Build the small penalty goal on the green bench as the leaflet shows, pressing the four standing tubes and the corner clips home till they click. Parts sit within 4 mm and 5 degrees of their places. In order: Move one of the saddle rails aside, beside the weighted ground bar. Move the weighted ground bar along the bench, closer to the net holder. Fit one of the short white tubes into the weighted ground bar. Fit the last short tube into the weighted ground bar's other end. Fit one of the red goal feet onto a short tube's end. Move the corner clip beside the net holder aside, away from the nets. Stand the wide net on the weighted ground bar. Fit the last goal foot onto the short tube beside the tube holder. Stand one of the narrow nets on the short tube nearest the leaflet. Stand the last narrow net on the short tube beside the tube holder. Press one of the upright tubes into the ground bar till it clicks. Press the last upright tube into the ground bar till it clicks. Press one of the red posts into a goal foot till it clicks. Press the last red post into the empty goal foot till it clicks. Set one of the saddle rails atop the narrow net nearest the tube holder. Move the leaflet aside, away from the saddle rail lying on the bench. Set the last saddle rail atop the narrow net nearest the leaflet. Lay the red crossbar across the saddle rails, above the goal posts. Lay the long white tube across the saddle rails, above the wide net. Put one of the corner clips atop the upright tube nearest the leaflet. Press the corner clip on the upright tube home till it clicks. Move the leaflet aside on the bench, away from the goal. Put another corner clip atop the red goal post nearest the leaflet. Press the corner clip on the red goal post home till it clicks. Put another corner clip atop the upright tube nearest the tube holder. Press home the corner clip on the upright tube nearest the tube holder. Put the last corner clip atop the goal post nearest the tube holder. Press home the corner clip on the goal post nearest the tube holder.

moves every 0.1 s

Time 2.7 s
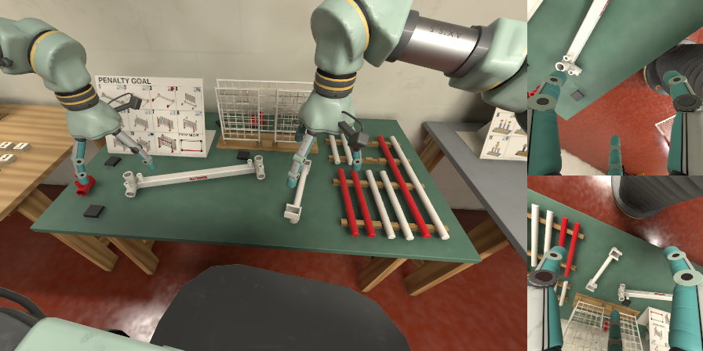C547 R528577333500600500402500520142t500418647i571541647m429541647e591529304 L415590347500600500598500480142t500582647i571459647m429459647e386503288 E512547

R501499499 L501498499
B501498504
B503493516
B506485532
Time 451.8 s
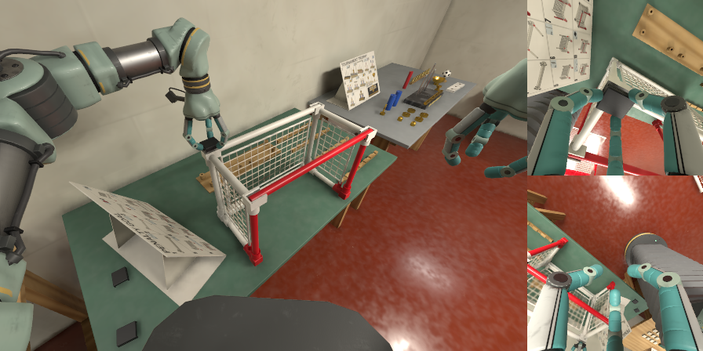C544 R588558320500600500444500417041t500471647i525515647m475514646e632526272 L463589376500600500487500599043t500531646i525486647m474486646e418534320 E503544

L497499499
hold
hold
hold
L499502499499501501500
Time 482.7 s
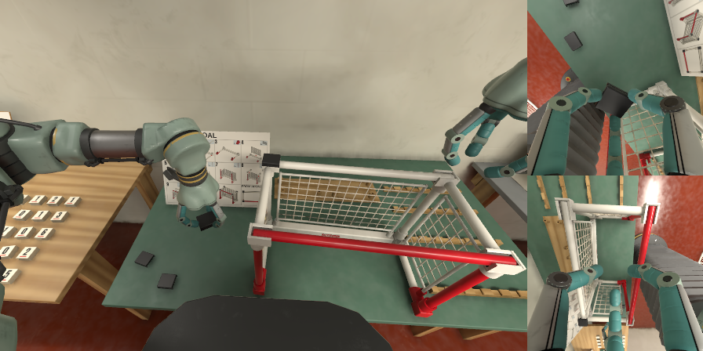C544 R588558320500600500444500417041t500471647i525515647m475514646e632526272 L464618332500600500502500600043t500530646i526485646m475485646e397551313 E503544

L531438474499522500500
L533439474499522500500
L535442473499522500500i485508494m515511493
L539449471499522500500
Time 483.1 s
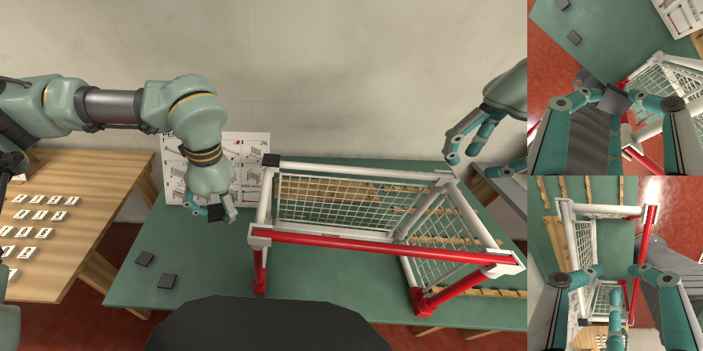C544 R588558320500600500444500417041t500471647i525515647m475514646e632526272 L478595322500600500532500595043t500530646i526485646m475485646e406537316 E503544

L543457469499522500500
L548469468500521500500
L550480467500520500500
L540498473500515499500
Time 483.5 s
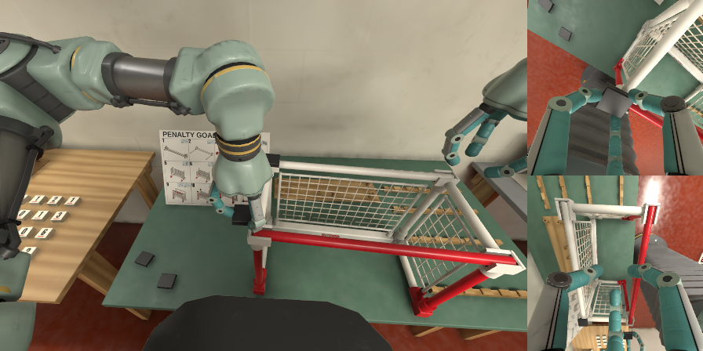C544 R588558320500600500444500417041t500471647i525515647m475514646e632526272 L495584311499600500555500583043t500530646i526485646m474485646e423527321 E503544

L526513482499510499500
L511517491
hold
hold
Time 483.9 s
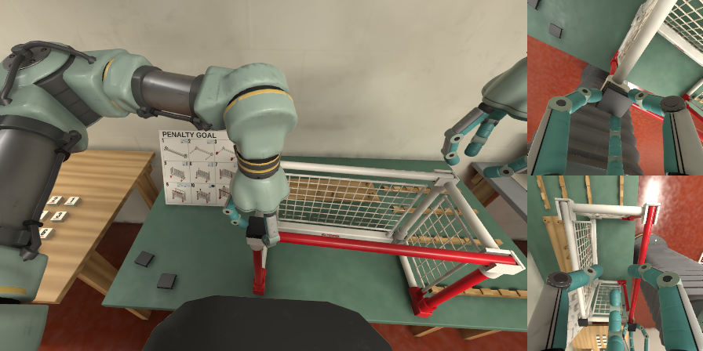C544 R588558320500600500444500417041t500471647i525515647m475514646e631526272 L499589308500600499560500580043t500530646i526485646m474485646e431530323 E503544

hold
hold
L500499499
hold
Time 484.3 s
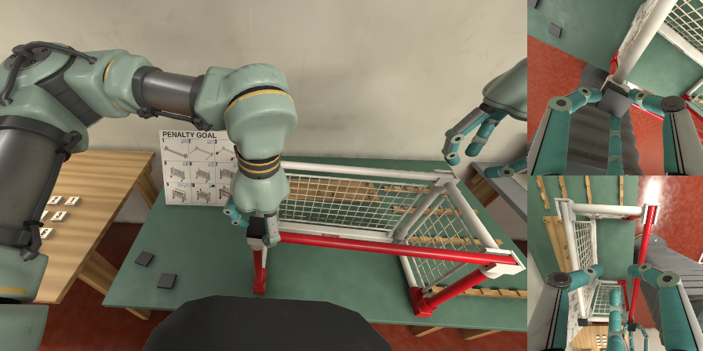C544 R588558320500600500444500417041t500471647i525515647m475514646e632526272 L500589308500600499560500580043t500530646i526485646m474485646e431530323 E503544

hold
L498500500
hold
Li486509495m515511493
hold
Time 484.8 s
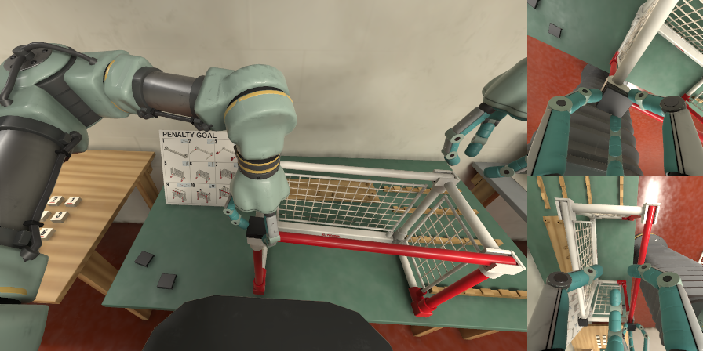C544 R588558320500600500444500417041t500471647i525515647m475514646e632526272 L499589308500600499560500580043t500530646i526485646m474485646e431530323 E503544

hold
L499502499501501500500
L499504499502501499500
L499506499
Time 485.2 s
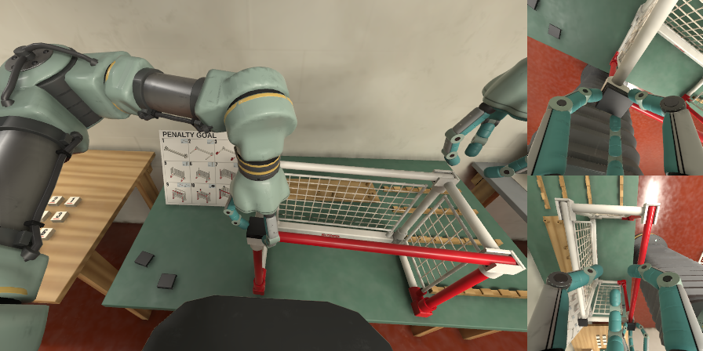C544 R588558320500600500444500417041t500471647i525515647m475514646e632526272 L499590308500600500561500579043t500530646i526485646m474485646e431531323 E503544

L499505499
L499505499
L499504499
hold
